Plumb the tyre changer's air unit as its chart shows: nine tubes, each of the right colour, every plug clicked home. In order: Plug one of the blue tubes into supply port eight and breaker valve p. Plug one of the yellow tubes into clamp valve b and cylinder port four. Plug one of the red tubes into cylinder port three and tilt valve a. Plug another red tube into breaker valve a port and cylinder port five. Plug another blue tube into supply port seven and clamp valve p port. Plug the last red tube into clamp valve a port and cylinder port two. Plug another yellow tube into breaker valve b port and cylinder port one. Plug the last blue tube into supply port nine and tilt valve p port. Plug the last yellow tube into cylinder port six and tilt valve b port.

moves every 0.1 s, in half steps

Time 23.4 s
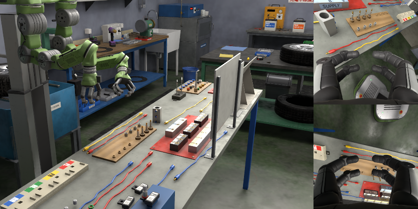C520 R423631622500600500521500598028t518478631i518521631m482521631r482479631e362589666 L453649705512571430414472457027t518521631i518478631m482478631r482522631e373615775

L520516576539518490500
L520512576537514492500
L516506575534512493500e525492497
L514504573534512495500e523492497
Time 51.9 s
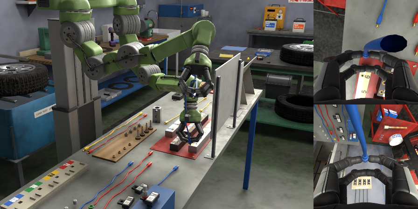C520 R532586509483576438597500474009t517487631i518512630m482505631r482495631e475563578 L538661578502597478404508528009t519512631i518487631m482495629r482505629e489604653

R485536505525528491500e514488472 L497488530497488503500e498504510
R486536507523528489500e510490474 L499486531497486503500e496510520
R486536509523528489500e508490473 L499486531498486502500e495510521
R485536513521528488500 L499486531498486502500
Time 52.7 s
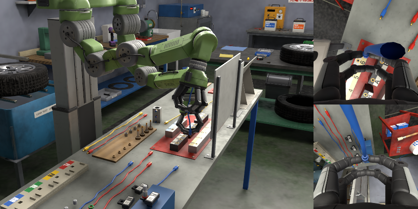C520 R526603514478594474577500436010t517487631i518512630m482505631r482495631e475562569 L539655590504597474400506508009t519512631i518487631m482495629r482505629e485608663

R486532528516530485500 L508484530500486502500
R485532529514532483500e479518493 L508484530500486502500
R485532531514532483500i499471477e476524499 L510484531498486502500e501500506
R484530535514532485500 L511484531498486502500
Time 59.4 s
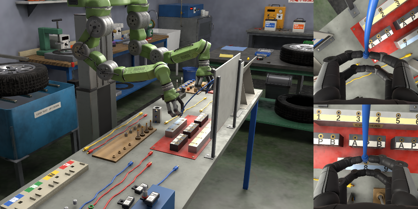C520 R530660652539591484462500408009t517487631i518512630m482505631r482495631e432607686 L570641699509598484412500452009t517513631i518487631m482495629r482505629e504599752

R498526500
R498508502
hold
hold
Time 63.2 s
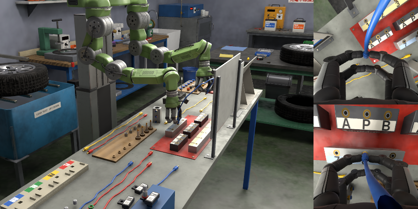C520 R524669653510599496462500407010t520487631i518512630m482505631r482495631e445605682 L570641698508598484412500452009t519513631i518488631m482495629r482505629e504599751

R500510502 Li499530474
R498516502 Li499530474
R495518503 Li499530474
R493520505 Li499530474
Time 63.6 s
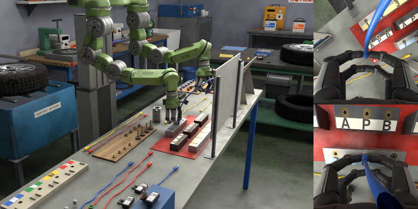C520 R524671653511599495462500408010t520487631i518512630m482505631r482495631e445606682 L570641698508598484412500452009t519513631i518488631m482495629r482505629e504599751

R493524505 Li499530474
R493526505 Li499530474
R491526504 Li499530474
Li499530474
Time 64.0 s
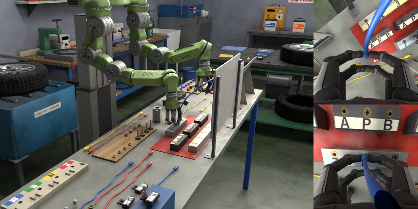C520 R525672653512599495462500408010t520487630i518512629m482505631r482495631e444606682 L570641698508598484412500452009t519513631i518488631m482495629r482505629e504599751

R489522504501500504500t498520486i500471479 Li499530474
Li499530474
Li499530474
hold
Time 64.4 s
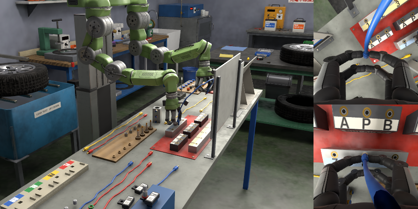C520 R525672653512599495461500408010t518487631i518512629m482505631r482495631e444606682 L570641698508598484412500452009t519513631i518488631m482495629r482505629e504599751

hold
R491516504
R493510503
R495504503
R496500501
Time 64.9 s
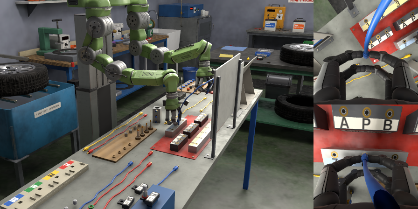C520 R525672653511599495462500408009t518487631i518512629m482505631r482495631e445606682 L570641698508598484412500452009t519513631i518488631m482495629r482505629e504599751

hold
hold
R498498502500500500500
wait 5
Rm500472475r500527475 Lm500524480r500476479
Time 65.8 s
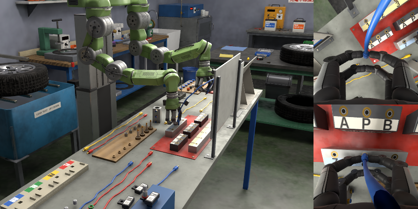C520 R525672653510599495462500408009t518487631i518512630m482505631r482495631e445606682 L570641698508598484412500452009t519513631i518488631m482495629r482505629e504599752

Rt501520484m500473475 Lm500524479
Rr500526475 Lm500523479
Rt500511493i500484491m500486489r500514489
R498500502t499502499i500499500m500503500r500497500 Lm500524479
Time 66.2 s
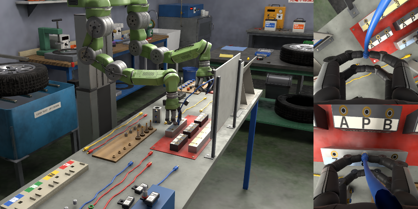C520 R524672653510599495462500408010t520486631i518512630m482505631r482495630e445606682 L570641698508598484412500452009t519513631i518488631m482495629r482505629e504599752

Rt498500500i500501500m500505500r500496500
Rt499498500m500505501r500495501
Rt500498500i500502500m500505500r500495500 Lr500475479
Rt500497500i500502500
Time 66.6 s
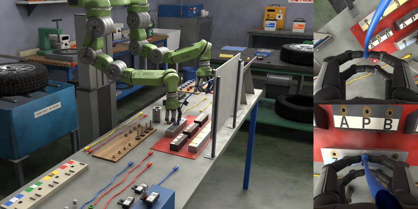C520 R524672653510599496462500408013t518484632i518513630m482510631r482490631e445606682 L570641698508598484412500452009t519513631i518488631m482495629r482505629e504599751

Rt500493499i500509500m500511500r500488500
Rt500492500i500511500m500513500r500487500
Rt500496499i500508500m500511500
Ri500502501m500505500r500495500
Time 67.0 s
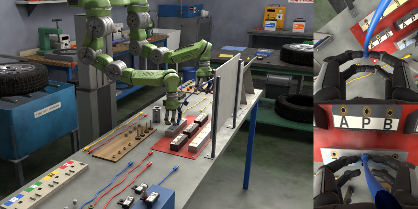C520 R524672653510599496462500408028t518478631i518521630m482520631r482480631e445606682 L570641698508598484412500452009t519513631i518488631m482495629r482505629e504599751

hold
Rt500501500
Ri500499500r500501500
Rm500499500
R497490503500496500500
R495472505500490498500r500501500
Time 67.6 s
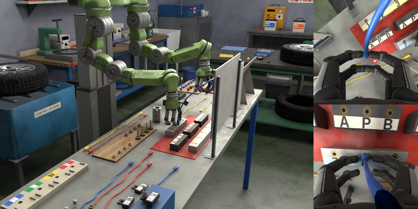C520 R524671653510599496463500407027t518478631i518522631m482522631r482478631e445606682 L570641698508598484412500452009t519513631i518488631m482495629r482505629e504599751

R497460522499482496500
R504464548499474496500
R501472570499470496500
R491480586499470494500
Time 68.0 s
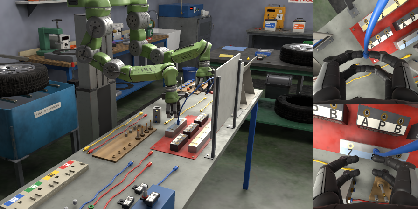C520 R525665660514599496476500403028t518478631i518523631m482522631r482478631e441604684 L570641698508598484412500452009t519513631i518488631m482495629r482505629e504599751

R476486591499472494500
R467488591499474494500
R470490569501480494500
R484496533
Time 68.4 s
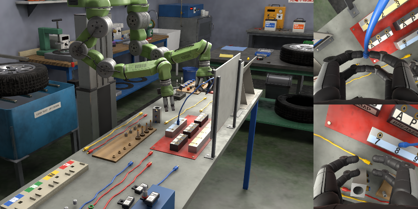C520 R519661680519598499497499400027t518478631i518522631m482522631r482479631e430604688 L570641698508598484412500452009t519513631i518488631m482495629r482505629e504599751

hold
hold
R498500500
hold
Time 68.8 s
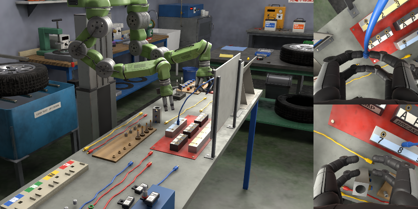C520 R519661681519598500498500400027t518478631i518522631m482522631r482479631e430604688 L570641698508598484412500452009t519513631i518488631m482495629r482505629e504599751

hold
hold
R498488510e502508500 L488502479498502498500e502498498
R496476520 L481506455495502497500
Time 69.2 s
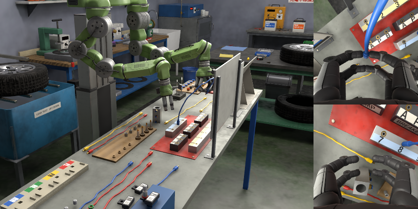C520 R519661682520598500498500400027t518478631i518522631m482522631r482479631e430605688 L569642696509598484412500452009t519513631i518488631m482495629r482505629e504599751

R488462528e493504503 L471508428491502494500e496500491
R477452528500500498500 L463510410489504493500
R461456512500504498500 L457512400487506493500
R446466492499506496500 L457510398487506493500
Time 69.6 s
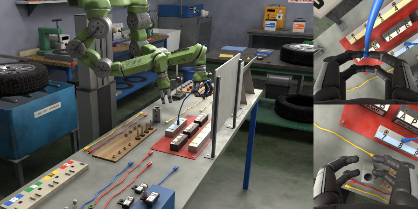C520 R514652686521598499497500400027t518478631i518522631m482522631r482479631e425604689 L563644678512597477411500455009t519512631i518488631m482495629r482505629e501599745

R440478476499506496500 L457512400487504493500
R437484470501506496500 L457512400485504493500
R438488466501508496500 L459516401485506493500
R440490466499508496500e463494508 L460524403487506493500e491518459
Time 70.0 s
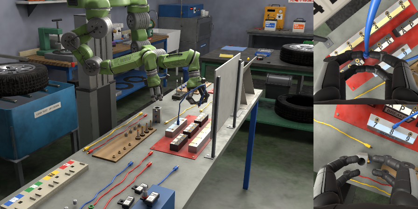C520 R502648680525597499492501400027t518478631i518522631m482522631r482479631e411602690 L554647656515594468409500458009t519513631i518488631m482495629r482505629e499599737

R440488468498506498500 L465548416487504495500
R441488468499506496500 L473568437489502495500
R450492475499506496500 L485572466493502496500
R465494484 L492556488
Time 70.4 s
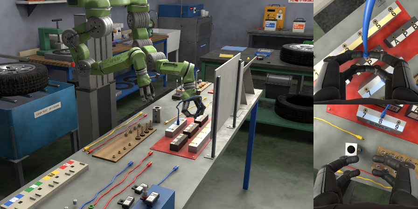C520 R491646673528596497488500401027t518478631i518522631m482522631r482479631e400605695 L549658642517591463408500460009t519513631i518488631m482495629r482505629e498603731

R481496494 L498532502
R494498501500502502500
hold
hold
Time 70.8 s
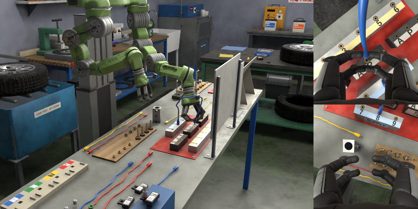C520 R488645672528596496486500401027t518478631i518522631m482522631r482479631e399606697 L549664641517591462408501460009t519513631i518488631m482495629r482505629e498604731

hold
hold
hold
hold
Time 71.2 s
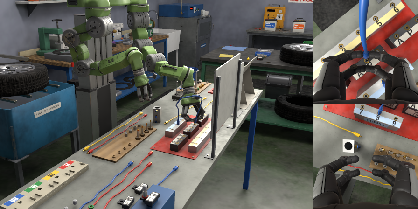C520 R488645672528596496486500401027t518478631i518522631m482522631r482479631e399606697 L549664641517591461408501460009t519513631i518488631m482495629r482505629e498604731

hold
hold
L496510509
L491520514
L491520514500500502500
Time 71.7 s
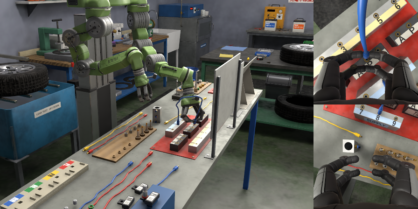C520 R488645672528596496486500401027t518478631i518522631m482522631r482479631e399606697 L548666642517591462408501460009t519513631i518488631m482495629r482505629e497606732

L494514509
L499512506
L499510506
L497506503
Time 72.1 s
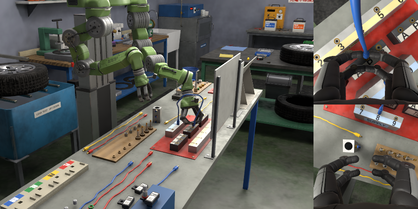C520 R488645672528596496486500401027t518478631i518522631m482522631r482479631e399606697 L548669644516591461408500460009t519513631i518488631m482495629r482505629e497607733

L497506505
L496504509508500502500
L493502515517500506500
L492502519524500512500
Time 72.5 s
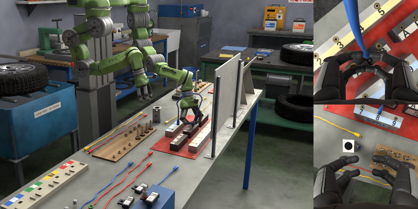C520 R488645672528596496486500401027t518478631i518522631m482522631r482479631e399606697 L547669644515593466408500460009t519513631i518488631m482495629r482505629e497605732

L492502519530500513500
L492504517534500514500
L493502511532500513500t500480485i500529475m500525479
L496502507521500509500
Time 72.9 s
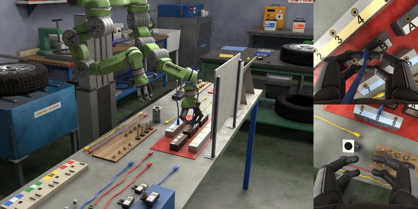C520 R488645672528596496486500401027t518478631i518522631m482522631r482479631e399606697 L546669647507598483408500460009t519513631i518488630m482495629r482505629e503594721

L497504505509500504500
L497504505
hold
hold
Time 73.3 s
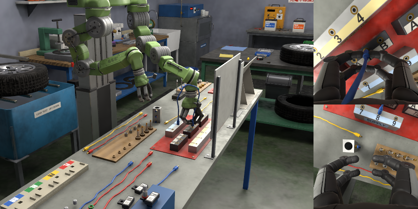C520 R488645672528596496486500401027t518478631i518522631m482522631r482479631e399606697 L546669647505599489408500460009t520513631i518488630m482495629r482505629e504592719

hold
hold
L500504502
L500504500
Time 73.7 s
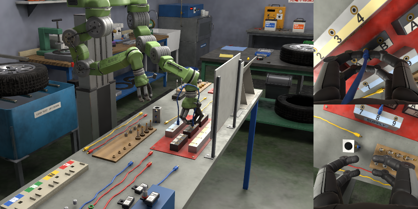C520 R488645672528596496486500401027t518478631i518522631m482522631r482479631e399606697 L546669647505599490408500460009t520513631i518488630m482495629r482505629e504591718

hold
hold
hold
L498504502
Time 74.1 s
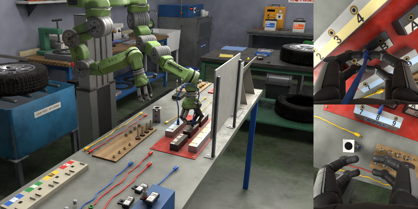C520 R488645672528596496486500401027t518478631i518522631m482522631r482479631e399606697 L546669647504599490408500460009t520513631i518488630m482495629r482505629e505591718

L497508503
L497514505i501529477
L496518507
L494522507
